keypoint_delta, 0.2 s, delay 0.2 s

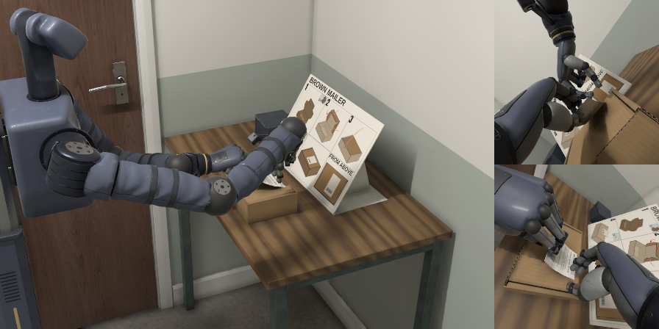R 86 1016 1726, 0 100 0, -14 0 99, 20, tips 15 30 124, 23 64 125, 6 64 126, -10 40 66, -21 39 60. L 11 1015 1745, 64 65 42, -71 70 0, 0, tips 16 -41 123, 23 -57 125, 7 -52 125, -10 -42 61, -22 -40 55. Base. Camera 1140, 0 49 87, 100 0 0

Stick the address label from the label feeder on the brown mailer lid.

R489533546502500497501500506t500500500i500499499m500500500r500500500l500500500 L492530496496504501502497501t500497499i500500500m500501500r500500500l500500500 B500500500
